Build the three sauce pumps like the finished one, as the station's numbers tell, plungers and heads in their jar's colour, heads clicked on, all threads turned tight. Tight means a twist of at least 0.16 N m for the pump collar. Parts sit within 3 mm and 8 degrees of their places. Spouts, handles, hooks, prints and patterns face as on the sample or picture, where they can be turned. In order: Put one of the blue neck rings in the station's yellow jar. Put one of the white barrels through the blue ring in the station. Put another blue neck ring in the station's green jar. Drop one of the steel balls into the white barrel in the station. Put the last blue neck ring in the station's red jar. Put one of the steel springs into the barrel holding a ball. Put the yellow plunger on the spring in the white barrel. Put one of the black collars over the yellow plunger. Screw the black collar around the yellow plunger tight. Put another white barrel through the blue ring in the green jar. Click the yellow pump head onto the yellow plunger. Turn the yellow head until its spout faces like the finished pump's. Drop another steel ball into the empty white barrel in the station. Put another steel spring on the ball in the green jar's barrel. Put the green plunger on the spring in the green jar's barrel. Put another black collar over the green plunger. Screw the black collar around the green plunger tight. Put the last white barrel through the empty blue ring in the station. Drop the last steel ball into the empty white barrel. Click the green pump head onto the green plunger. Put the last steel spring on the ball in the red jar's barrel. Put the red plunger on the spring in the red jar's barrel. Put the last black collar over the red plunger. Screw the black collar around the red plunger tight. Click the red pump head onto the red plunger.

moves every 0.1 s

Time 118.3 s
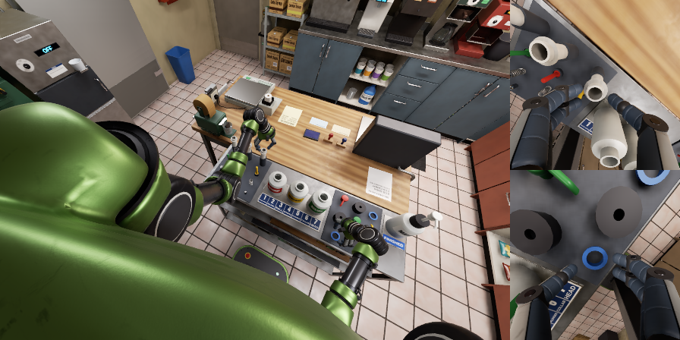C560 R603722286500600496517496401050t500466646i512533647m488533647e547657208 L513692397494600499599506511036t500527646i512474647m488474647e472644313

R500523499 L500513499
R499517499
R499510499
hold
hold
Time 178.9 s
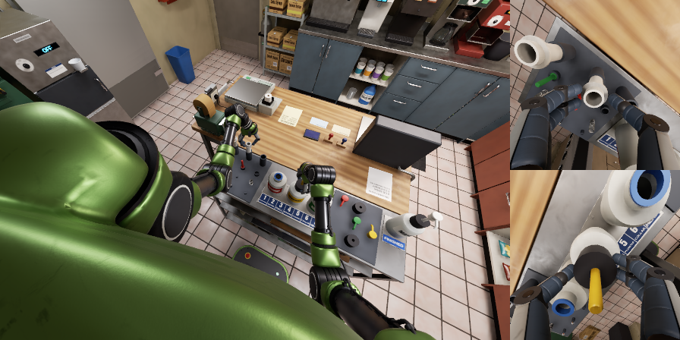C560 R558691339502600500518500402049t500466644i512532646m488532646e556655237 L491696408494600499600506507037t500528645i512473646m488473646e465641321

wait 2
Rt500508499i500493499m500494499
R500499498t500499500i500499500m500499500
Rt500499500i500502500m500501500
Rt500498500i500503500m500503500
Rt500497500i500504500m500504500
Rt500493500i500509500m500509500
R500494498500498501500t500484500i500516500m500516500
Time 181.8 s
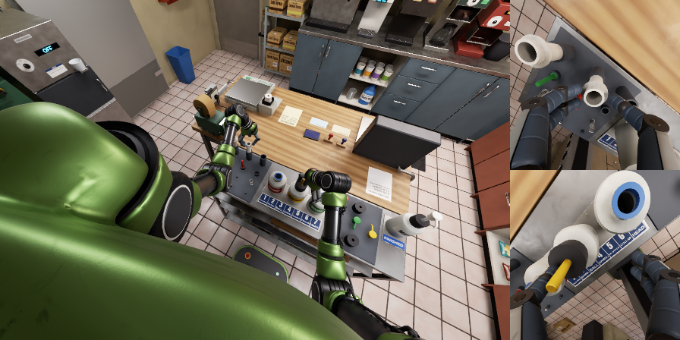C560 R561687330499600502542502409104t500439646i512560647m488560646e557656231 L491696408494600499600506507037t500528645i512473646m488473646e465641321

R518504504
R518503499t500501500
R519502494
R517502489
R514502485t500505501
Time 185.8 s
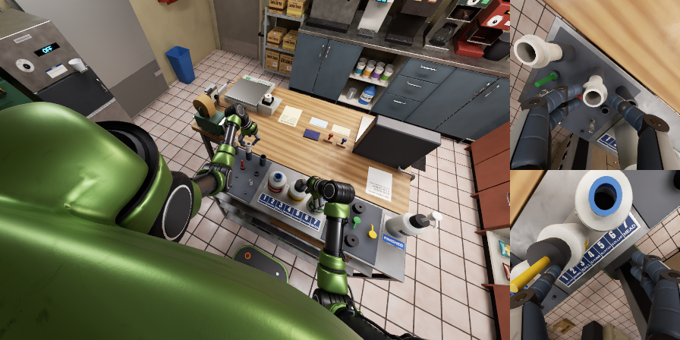C560 R561688322500600502541502409102t500441646i512560647m488560646e555657222 L491696408494600499600506507037t500528645i512473646m488473646e465641321

R490505514
R495505515t500501500
R499506516t500496500
R505507517t500491499
R510507517t500489499
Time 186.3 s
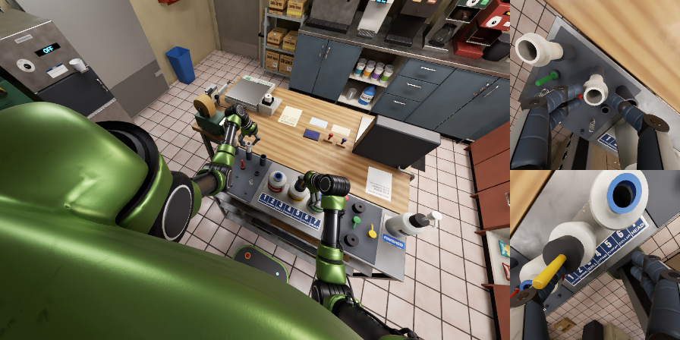C560 R560688329499600502541503409097t500445647i512560647m488560646e557656229 L491696408494600499600506507037t500528645i512473646m488473646e465640322

R514506511t500491498
R517506506t500491499
R518505501t500492499
R517504497t500494499
R513504497
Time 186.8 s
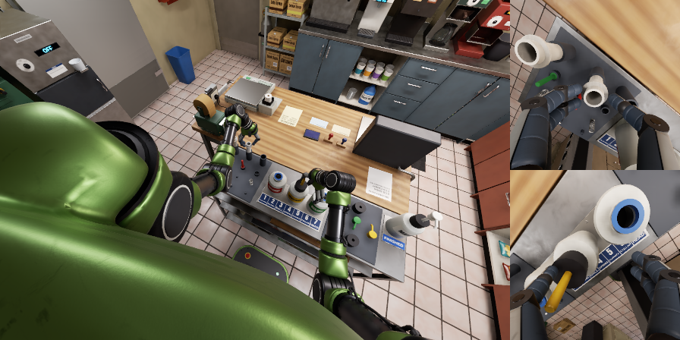C560 R566689331499600502542502409107t500435645i512560647m488560646e558656232 L491696408494600499600506507037t500528645i512473646m488473646e465641321

hold
Rt500501500
Rt500503501
Rt500504501
Rt500505501
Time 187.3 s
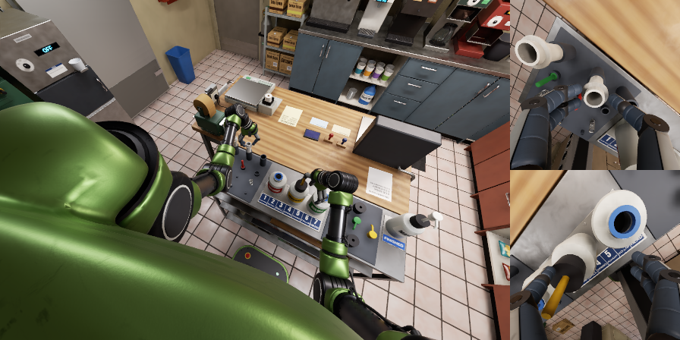C560 R568689330499600501542501409109t500433644i512560647m488560646e558656231 L491696408494600499600506507037t500528645i512473646m488473646e465641321

R502499499t500504501i500491500m500491500
R502492498i500488500m500488500
R495489505i500488500m500488500
R482491516i500488500m500488500
R474497524t500504501i500499500m500499500
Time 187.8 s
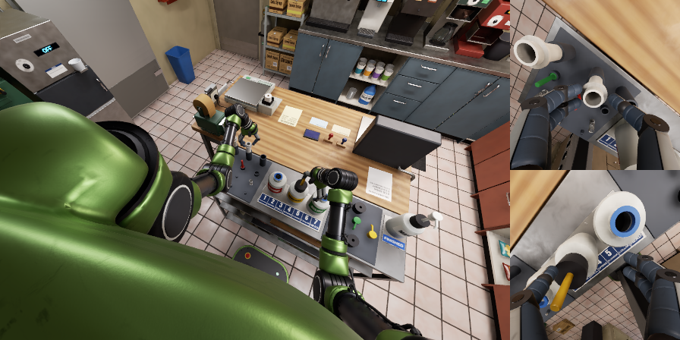C560 R566686332500600500542500409093t500437645i512547646m488547646e558655234 L491696408494600499600506507037t500528645i512473646m488473646e465641321

R473505524t500511501i500496500m500496500
R479512517t500508500i500495500m500495500
R489518509t500511500i500495500m500495500
R496518502500491500500t500511500i500495500m500495500
R500512499500474500500t500512500
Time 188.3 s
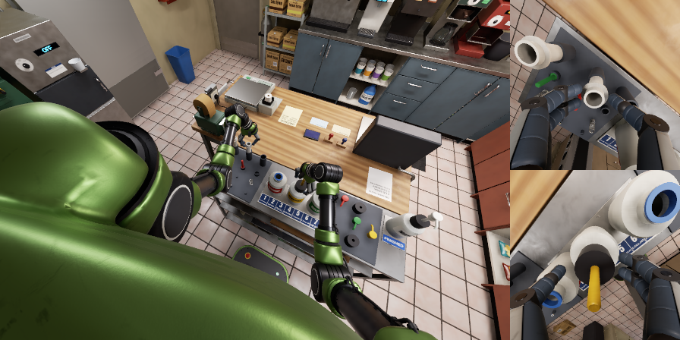C560 R558691339500600500543499410074t500450646i512541647m488541646e557654239 L491696407494600499600506507037t500528645i512473646m488473646e465641320

R501505498501459500500t500502500i500497500m500497500
R501501499501450501500t500508499i500492499m500492499
R500500500501447501500t500501500i500499500m500499500
R500499500500446501500t500509499i500495500m500495500
R500499499500446500500t500501500i500504500m500504500
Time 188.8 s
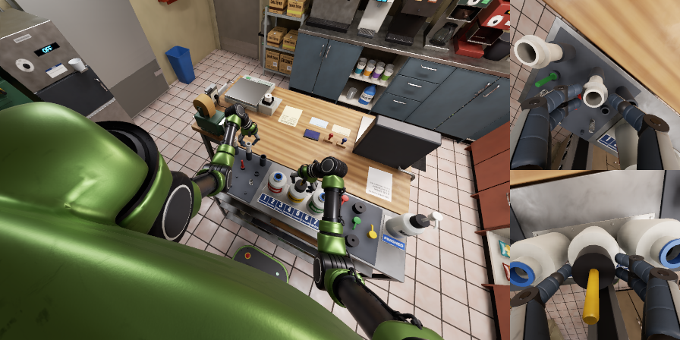C560 R558693339501600500586500450061t500458645i512536646m488536646e560652247 L491696408494600499600506507037t500528645i512473646m488473646e465641321

R500498499500446500500i500503500m500503500
R500498499500455501500
R500498499500472501500
hold
hold
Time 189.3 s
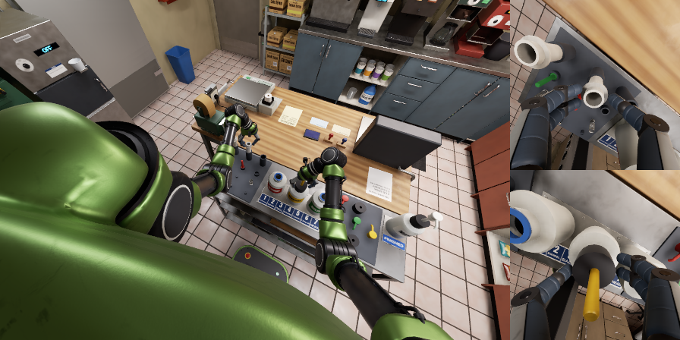C560 R558693339500600500599500511062t500460645i512539646m488539646e561648255 L491696407494600499600506507037t500528645i512473646m488473646e465641320

R500500498500499500500
hold
hold
R501499499
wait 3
R500500498t500504500i500496500m500496500
Rt500505500i500495500m500495500
Rt500505500
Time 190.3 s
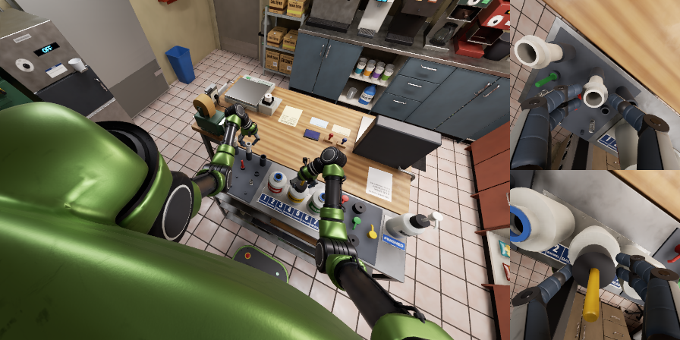C560 R558693339500600500599500511057t500462645i512537646m488537646e561648256 L491696407494600499600506507037t500528645i512473646m488473646e465641320

R500500499t500500501i500495500m500495500
Rt500499500i500495500m500495500
R501500499500502500500i500495500
R501500499500514500500t500501499i500500501m500500501
R500500498500527500500t500508499i500496500m500496500
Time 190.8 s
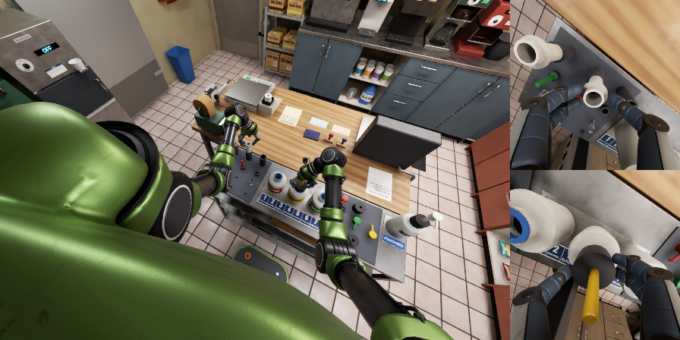C560 R558693339500600500600500507054t500461645i512532647m488532647e561648255 L491696407494600499600506507037t500528645i512473646m488473646e465641320

R500499498500536500500t500515497i500492498m500491498
R500499498500540500500t500518496i500488497m500487497
R501499498501541500500
R501499498501542500500t500517497i500487497m500485497
R501498498501542500500
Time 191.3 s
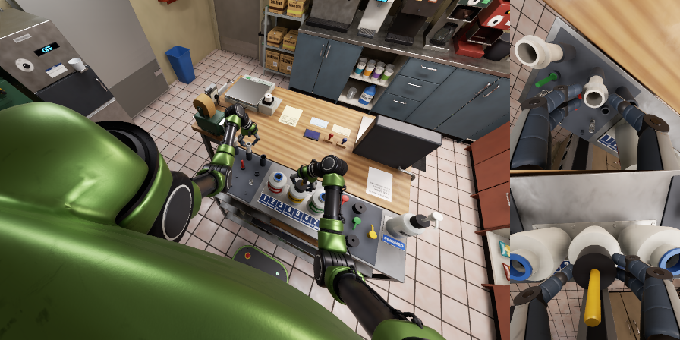C560 R558693339500600500589500454050t500465645i512531646m488532647e560652246 L491696407494600499600506507037t500528645i512473646m488473646e465641320

R501498498501543500500
R500498499501543500500m500486497
R500499498501543500500
R499499497500543501500
R497499496500541501500i500491498m500484496
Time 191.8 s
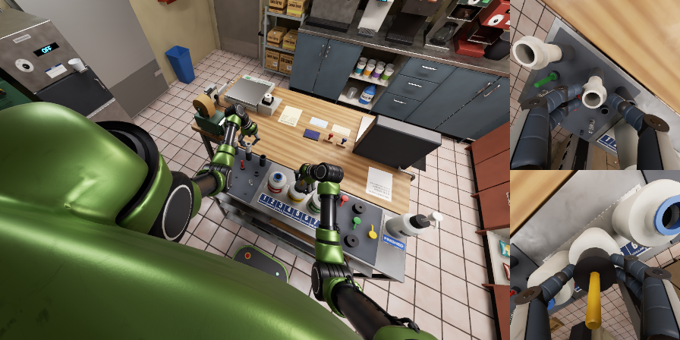C560 R558693339500600500553500415049t500465645i512529646m488533647e557654238 L491696407494600499600506507037t500528645i512473646m488473646e464641320

R498499497500530500500
hold
R496499498500508500500
hold
hold
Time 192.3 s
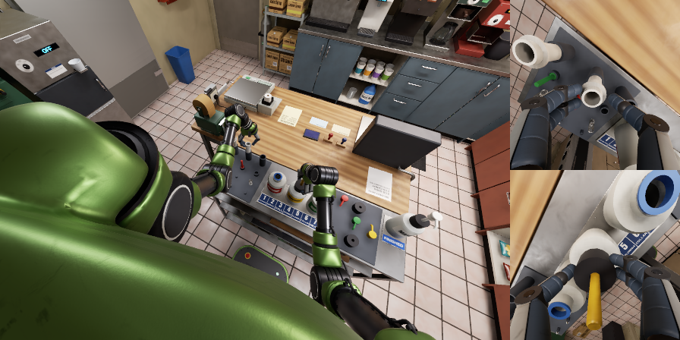C560 R558693339501600500524500403048t500465645i512528646m488533647e555655237 L490696407494600499600506507037t500528645i512473646m488473646e464641320

hold
Rt500508498i500496499m500491498 Lt500496500i500504500m500504500
Rt500500499i500499500m500499500 L499500498
R495498497t500498500i500502500m500501500 Lt500496500i500504500
Rt500497500i500503500m500503500 Lt500496500i500504500m500504500
Rt500497501i500503500m500504500 Lt500496500i500504500
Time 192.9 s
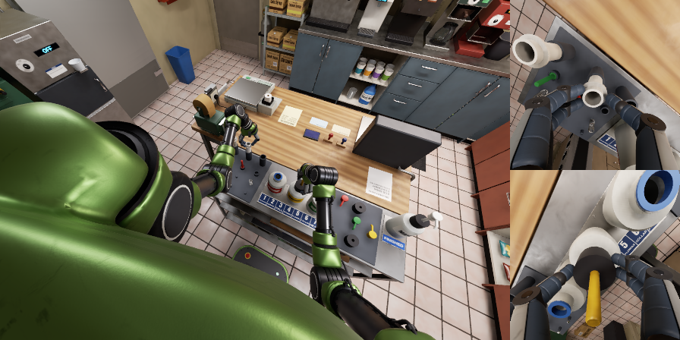C560 R558693339500600500523500403053t500463645i512532646m488535647e556655237 L491696407494600499600506507029t500523645i512477646m488477646e464641320

R499498499t500494500i500509500m500506500 Lt500496500i500504500m500504500
R501494499i500510500 Lt500501500i500499500m500504500
R501486499t500498500i500508500 L501499499t500499500i500501500m500499500
R501471499i500503500 L501493499t500494498i500505499m500503499
R500457499 L500485499i500505499
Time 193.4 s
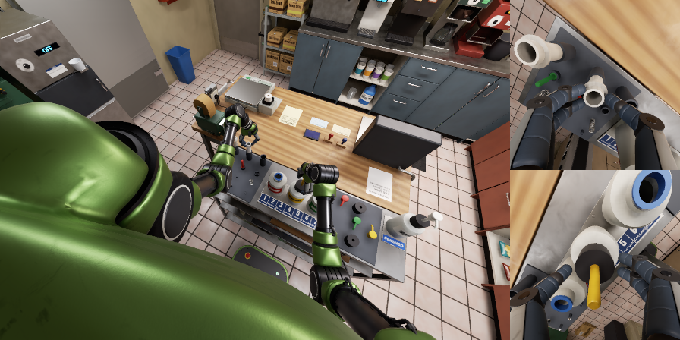C560 R558690339500600500522500403066t500458645i512541646m488540647e556654238 L491696408494600499600506507027t500523646i512478647m488479646e465641321

R500450498i500499500 L500469499t500494498m500504499
R503452496 L499454498t500495498i500505498m500504499
R513469490 L500442498t500494498i500506498m500505499
R526489484 L503438496t500493498i500507498
R540507476499500500500 L517444489m500505499
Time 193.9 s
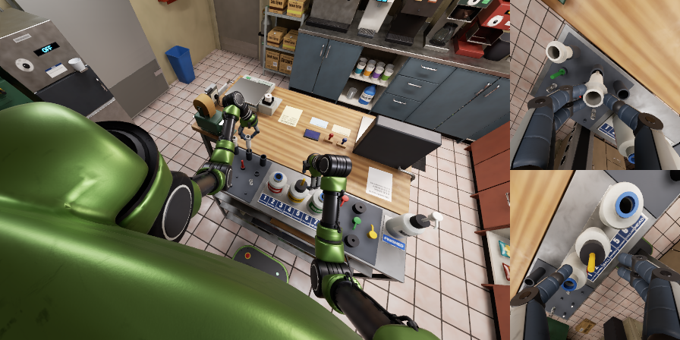C560 R562673337500600500522500403065t500458645i512541646m488540647e558653241 L491678407494600500600506508022t500519644i512480646m488481646e465639322

R550517470 L532454480t500492498i500508498m500506499
R555522467 L545466471500500501500t500491497m500507498
R557525466499500500500 L552474465t500490497i500509498m500508498
R556526466 L555479461t500489496i500510497m500508497
R556526466 L556482459t500488496i500511497m500509497
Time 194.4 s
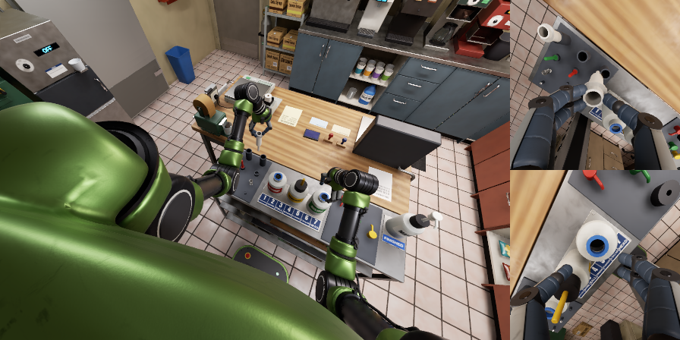C560 R581681326500600499522499403065t500458645i512541646m488540647e560656231 L506664398494600500600506508021t500519645i512480646m488481646e472641319

R556526466499499499500 L556485458
R556526467 L555486457t500487496i500512496m500510497
R555527467499500499500 L554488456t500486495i500513496
R555527467499500499500 L554488455t500485494i500513495m500512496
R555527466 L554489454
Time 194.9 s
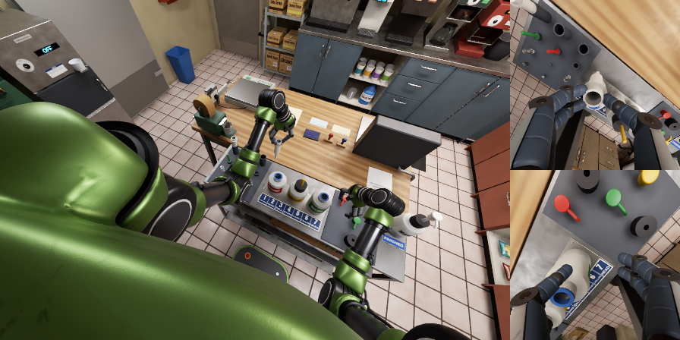C560 R607694311500600498523498403065t500458645i512541646m488540647e562656226 L531658379493600500599507508020t500518645i512481646m488481646e481643311

R555527466499500499500 L553489453t500484494i500515495m500513496
R555527467499500499500 L552490452
R555527468 L551491451t500482493i500516494m500514495
R555527468499500499500 L550492451
R554527468 L550492450t500481492i500517494m500515494
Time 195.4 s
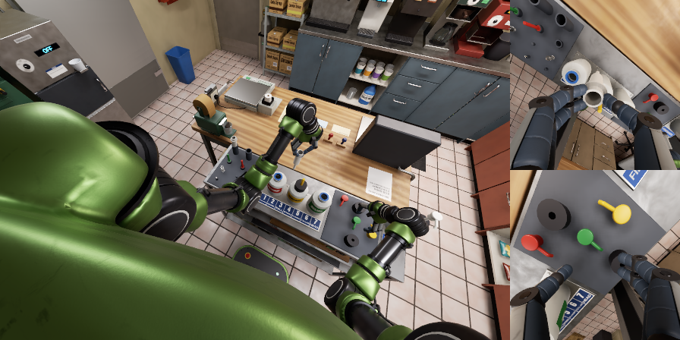C560 R630705298500600497523497403065t500458645i512541646m488540647e568656227 L553654360493600500599507508020t500518644i512481646m488482646e490643304

R551527469498500499500 L549492450
R545525472 L548493448t500480491i500518493m500517493
R533521479 L547494448
R520516487 L545496447
R508510494 L541499449
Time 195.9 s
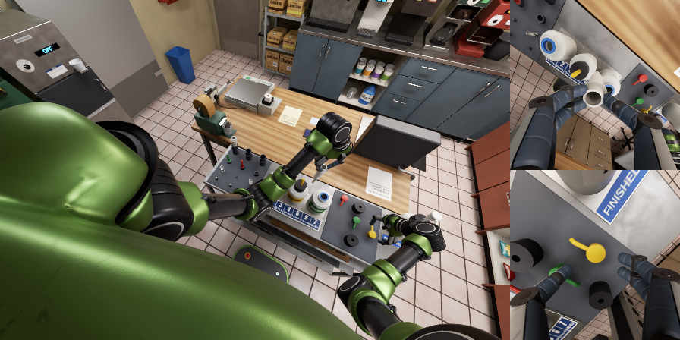C560 R648716287501600495523495403065t500458645i512541646m488540647e576653229 L574652338493600500599507508020t500518644i512481646m488482646e500642297

L535502454
R499500499 L525506466
L515508478
L506508489
hold
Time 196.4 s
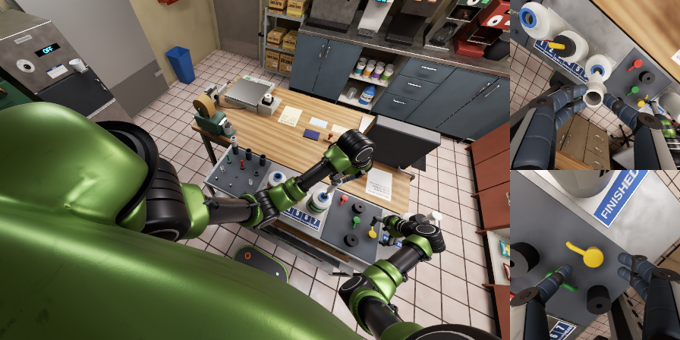C560 R648717287501600495523495403065t500458645i512541646m488540647e577653229 L585654326493600500599507508020t500518644i512481646m488482646e504641291

hold
hold
hold
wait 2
R498499500 L497499500
R497499501 L496499501
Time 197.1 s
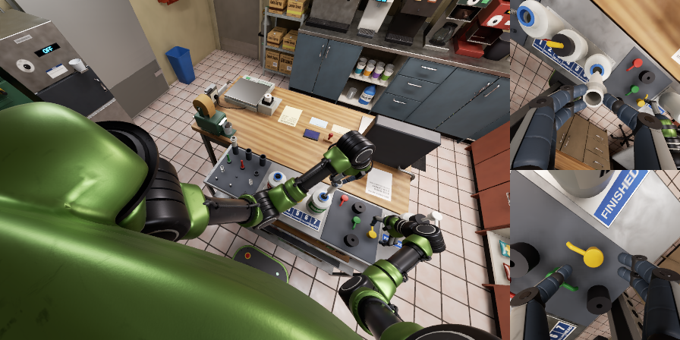C560 R648717287501600495523495403065t500458645i512541646m488540647e577653229 L585655325494600500599506508020t500518644i512481646m488482646e504641291

hold
hold
hold
hold
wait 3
R498504500t500505500i500492500m500495500 L498504500
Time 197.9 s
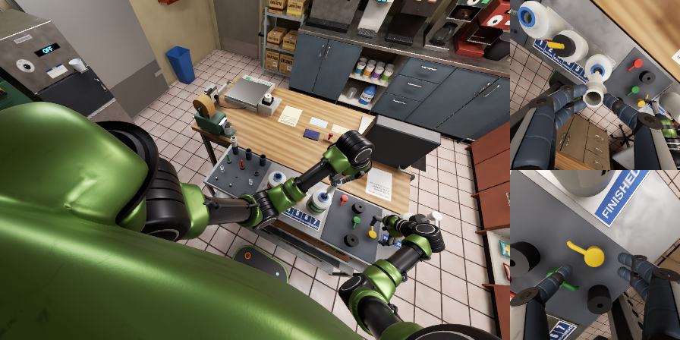C560 R648717287501600495523495403065t500458645i512541646m488540647e577653229 L585655325494600500599506508020t500518644i512481646m488482646e503642291

R498510500i500490500 L498510500
R498517500t500505500i500495500m500495500 L498522500499500499500
R498522500t500505500i500495500m500495500 L499532500
R498521500t500505500m500495500 L498538500
R498517500t500501500i500499500m500499500 L498536500
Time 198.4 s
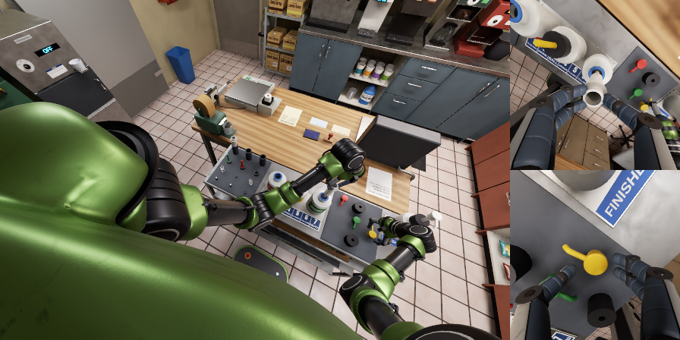C560 R648725287501600495523495403049t500466645i512532647m488533647e578653230 L585666325494600499600506507020t500518644i512481646m488482646e500644290

R499510500t500507499i500495499m500495499 L498530500
Rt500502500i500499500m500498500 L498522500
Rt500507499i500495499m500494499 L498516500
Rt500499500i500501500m500499500 L498511500
L499506499
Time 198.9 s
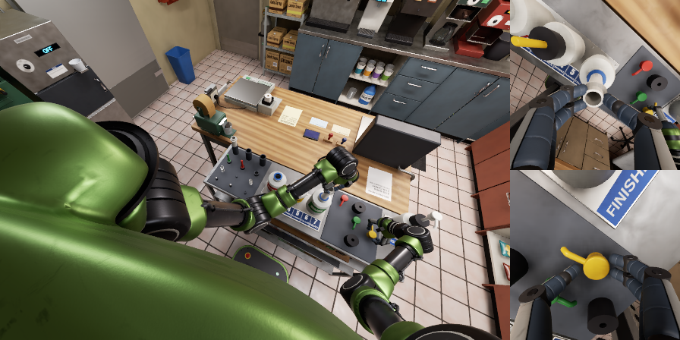C560 R648727288501600495523495403041t500470645i512529646m488529646e578653230 L585674326494600499600506508020t500518644i512481646m488482646e497646288

Rt500497501i500502501
L499500499
Rm500501500
hold
L498499500
L498502500
L498507500
L498516500
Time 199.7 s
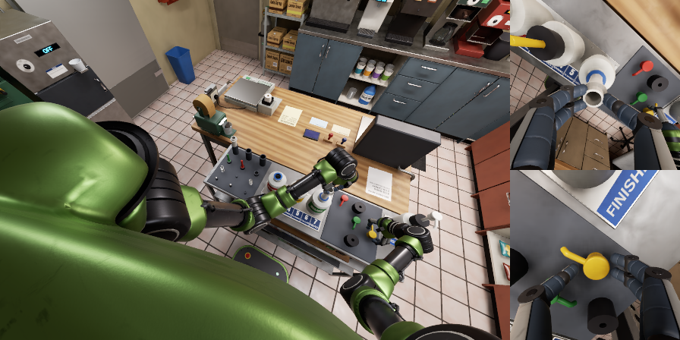C560 R648727288501600495523495403045t500468646i512530647m488530646e578653230 L585676326494600499600506508020t500518644i512481646m488482646e497646288

L498527499
L498533499
L498535499
L499529500
L499521500
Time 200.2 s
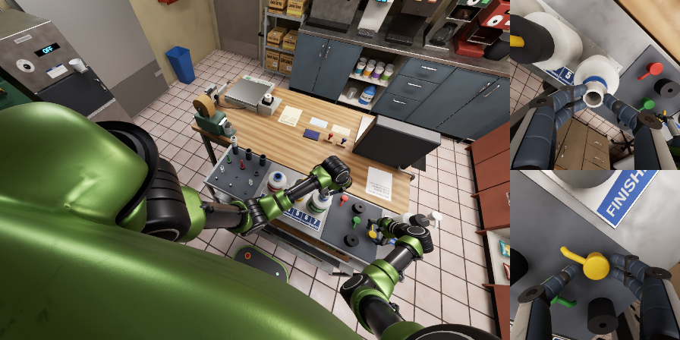C560 R648727288501600495523495403045t500468646i512530647m488530646e578653230 L585688326494600499600506507020t500518644i512481646m488482646e494648287

L499513500
L498506499
hold
hold
hold
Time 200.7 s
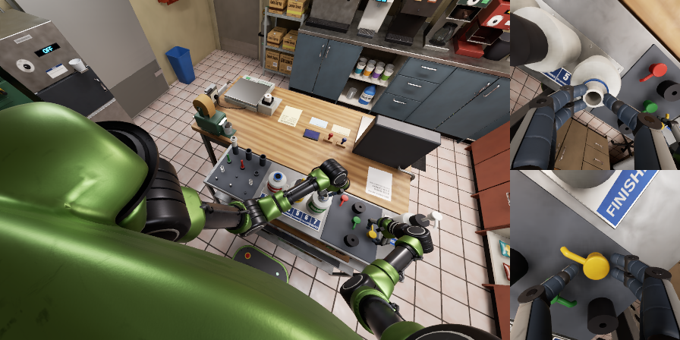C560 R648727288501600495523495403045t500468646i512530647m488530646e578653230 L585692326494600499600506508020t500518644i512481646m488482646e494648286

hold
Rt500505500i500494500m500495500 Lt500490497i500510497m500509497
R499500500 Lt500501500i500501500m500501500
Rt500506500 L499499500t500502500i500499500m500499500
Rt500506500i500494500m500496500 L499498500t500502500i500497500m500497500
Rt500506500i500494500m500496500 L499493500t500503500i500496500m500496500
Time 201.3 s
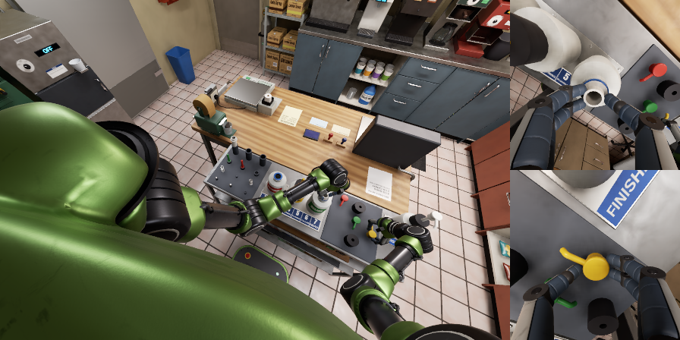C560 R648727288501600495523495403032t500475646i512524647m488525646e578653230 L585691326494600499600506508025t500521645i512479646m488480646e494648287

Rt500506500i500494500m500496501 L497487499t500506500i500493500m500493500
Rt500502499i500498499m500500501 L488483498t500507500m500493500
R498498499t500515494i500488496m500490497 L477483496
R498493499t500528487i500477491m500479492 L459490495
R496485500500499500500t500536480i500470487m500471487 L446497496t500501501
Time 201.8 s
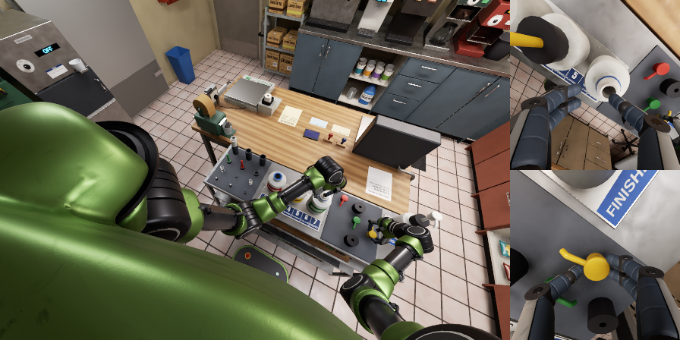C560 R648726288501600495523495403027t500478645i512523647m488523647e578653230 L576686325495600499600505508039t500528645i512473647m488473646e489650285

R489472504500495500500i500470486 L435505497
R478462510500491500500t500534482i500469486m500471487 L432509499500500499500
R466457516500487500500t500533483 L430512501m500500501
R456456521500484500500t500530486i500471488m500473489 L431513503
R451457525500483500500t500533483i500469486m500470487 L431513506
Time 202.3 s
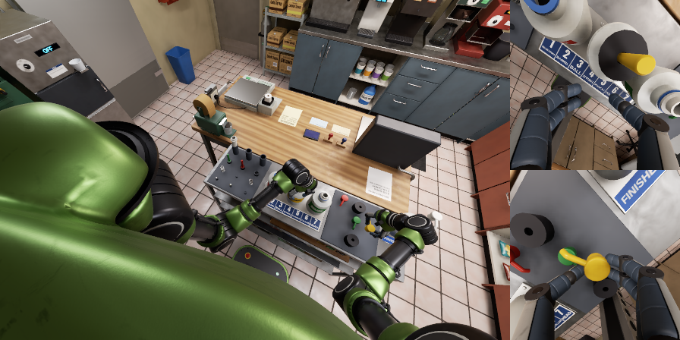C560 R637711293502600495538495408027t500479644i512523647m488523647e573654229 L549690325496600499600504508039t500529646i512473647m488472647e468656276

R448459526500483500500 L432514508
R446461527500483500500 L433515511500500500500
R445463527500483501500 L433516512
R445464527500483501500 L434516514501500500500
R445465527500483501500 L434516516501500500500
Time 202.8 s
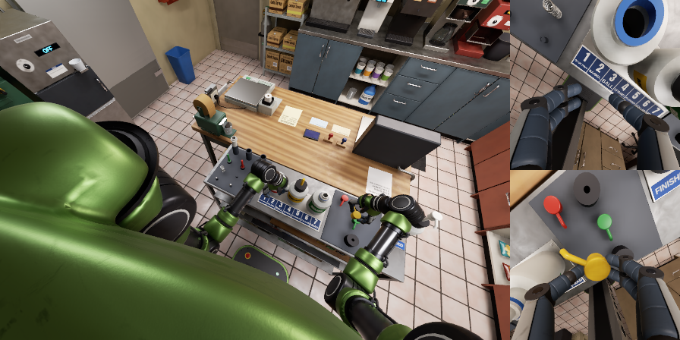C560 R615695305504600496560494420027t500479644i512523647m488523647e568655230 L521697330497600499600504508039t500529646i512473647m488472647e454657264

R444465527500483501500 L435517518
R444465528500483501500 L436517520
R444466528500483501500 L437518522500500500500
R444467528500483500500 L438518525
R444468528500483500500 L439518527
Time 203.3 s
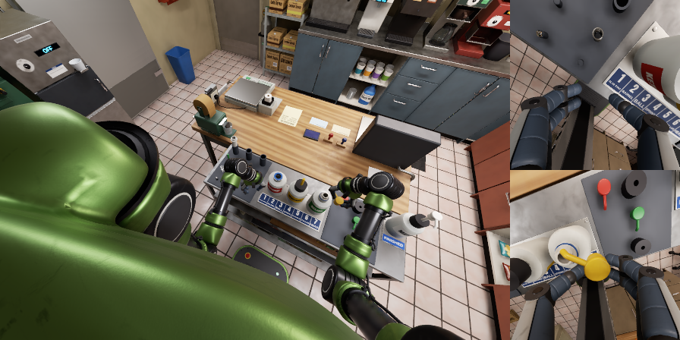C560 R594682316504600496576494435027t500479644i512523647m488523647e566654235 L497704339498600499600503508039t500529646i512473647m488472647e453656256

R444467528500483500500t500531485i500471487m500472488 L440518529501500500500
R443468528500483501500i500470487m500471487 L442519530
R444469528500483501500m500472487 L443521531501500500500
R447472526500484501500t500530486i500472488m500473488 L448521531
R453476522500486501500t500529486 L455522529500500500500
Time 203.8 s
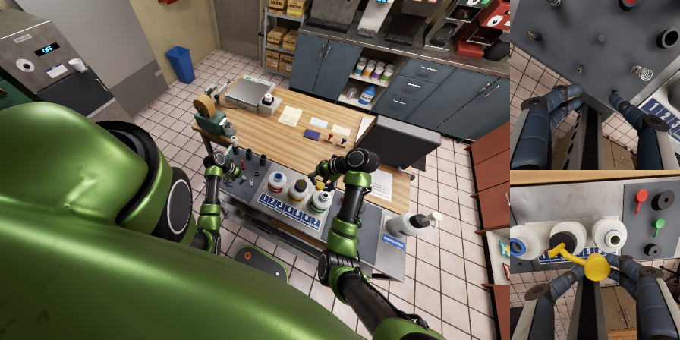C560 R569668329505600497591494458027t500479644i512523647m488523646e563651247 L471713353499600500600501508039t500529646i512473647m488472647e458657264

R466485516500490501500t500524490i500476491m500478491 L469519522
R478494509501494501500t500523491i500477491 L481516513
L492510505
R496501500
hold
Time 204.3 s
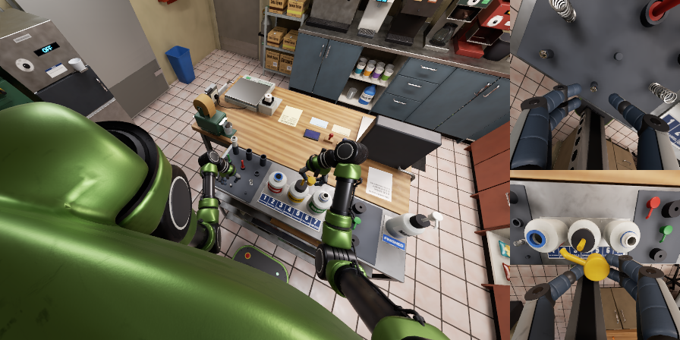C560 R561666333505600498593495464027t500478645i512522646m488523646e561650252 L465719357499600499600501508039t500529646i512473647m488472647e457657270

hold
hold
R500499499
hold
hold
R502499497 L501499498
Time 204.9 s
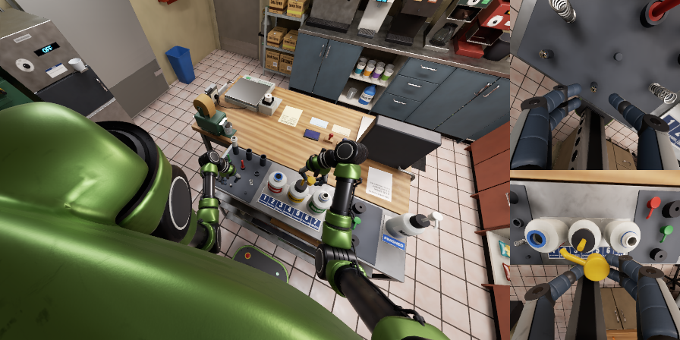C560 R561666333505600499593495464027t500478645i512522646m488523646e561649252 L465719357498600499600502508039t500529646i512473647m488472647e457657270

L502499498
hold
hold
hold
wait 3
R497501503500497499500 L499504499t500494500i500505500m500506500
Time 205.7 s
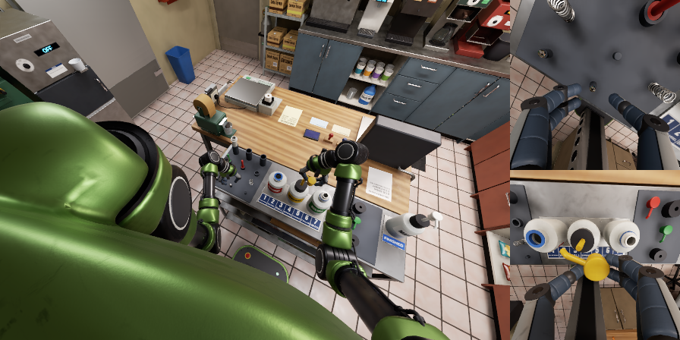C560 R562666332505600499593495464027t500478645i512522646m488523646e562650252 L465719357498600499600502508039t500529646i512473647m488472647e457657270

R494502508500494499500 L499510498
R491503511500491499500 L499517498t500494500i500505500m500506500
R490504512500491499500 L500522498t500495500i500505500m500506500
R490504513500491500500 L500521499t500498500i500501500m500501500
R491504512500491500500 L500516499t500492497i500505498m500506498
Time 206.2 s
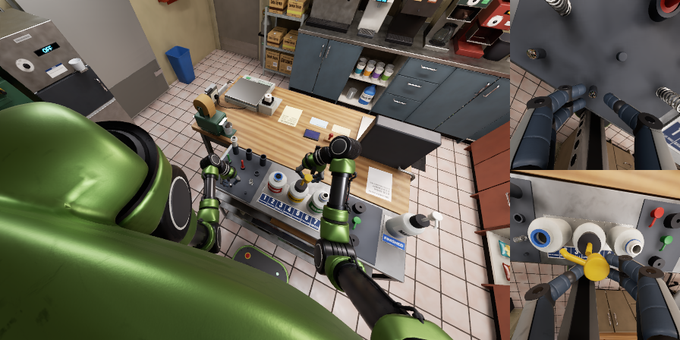C560 R558667337506600499597494475027t500478645i512522646m488523646e561648256 L465726357498600499600502508024t500521646i512479647m488480647e457657271

R494506508 L500509499t500499500i500503500m500502500
R497508504 Lt500495498i500504499m500505498
R500511500 Lt500492497i500506499m500507498
R500511498 Lt500502501i500500501m500499501
R501508498 Lm500497501
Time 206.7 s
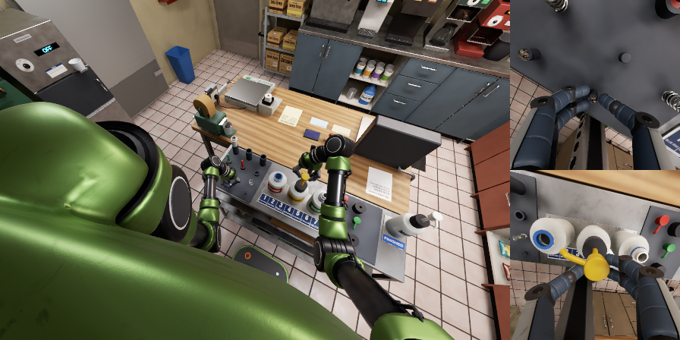C560 R557671340506600499598494480027t500478645i512522646m488523646e560647257 L465728357498600499600502508011t500513643i512484645m488486645e457657271

hold
Rt500527488i500475490m500476490
Rt500530486i500472488m500473488
Rt500533483i500470486m500471486
Rm500471487
